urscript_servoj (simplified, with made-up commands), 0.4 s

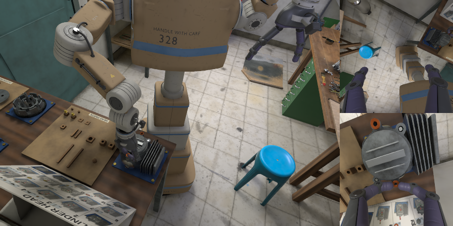R joints 92 19 -114 78 -68 6 106, 439 -216 93, 0 0 -100, 72 69 0, 9, tips 0 -14 130, 0 11 131. L joints 164 10 -140 92 -65 70 -116, 345 221 485, 0 0 -100, 0 -100 0, 126, tips 0 75 146, 0 -74 147. Torso joints 631. Base. Camera 841 -165 790, -66 14 -74, 9 99 10
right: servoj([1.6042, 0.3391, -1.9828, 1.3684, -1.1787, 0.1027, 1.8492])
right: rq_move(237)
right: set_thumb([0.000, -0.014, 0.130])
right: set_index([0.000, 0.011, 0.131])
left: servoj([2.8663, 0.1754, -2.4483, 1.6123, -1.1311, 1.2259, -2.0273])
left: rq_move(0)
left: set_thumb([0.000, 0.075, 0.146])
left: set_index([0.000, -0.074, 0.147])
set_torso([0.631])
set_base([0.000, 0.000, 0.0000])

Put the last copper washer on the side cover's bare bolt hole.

right: servoj([1.5961, 0.3359, -1.9852, 1.3602, -1.1729, 0.0981, 1.8457])
right: rq_move(255)
right: set_thumb([0.000, -0.010, 0.128])
right: set_index([0.000, 0.004, 0.127])
set_base([0.000, 0.000, 0.0001])
